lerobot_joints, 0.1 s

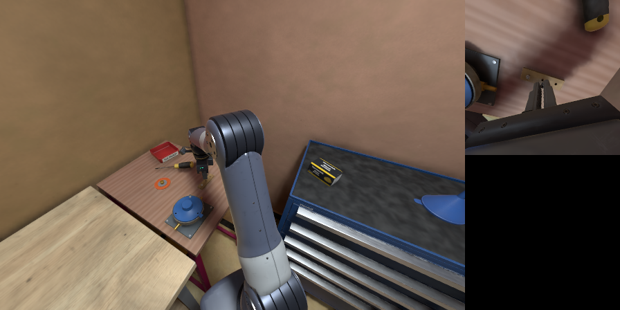R joints -4 38 76 0 65 -69, 558 33 45, 1 -1 -100, 96 -29 1, 8. Torso joints 476. Base. Camera 20 120 612, 71 -30 -64, -39 -92 0
{"j1.pos": -3.9, "j2.pos": 38.4, "j3.pos": 75.9, "j4.pos": -0.4, "j5.pos": 65.2, "j6.pos": -69.1, "grip.pos": 7, "t1.pos": 476.0, "forward.pos": 0.0, "left.pos": 0.0, "turn_left.pos": 0.0}

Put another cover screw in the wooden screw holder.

{"j1.pos": -3.9, "j2.pos": 38.9, "j3.pos": 76.1, "j4.pos": -0.4, "j5.pos": 64.4, "j6.pos": -69.2, "grip.pos": 0, "t1.pos": 476.0, "forward.pos": 0.0, "left.pos": 0.0, "turn_left.pos": 0.0}
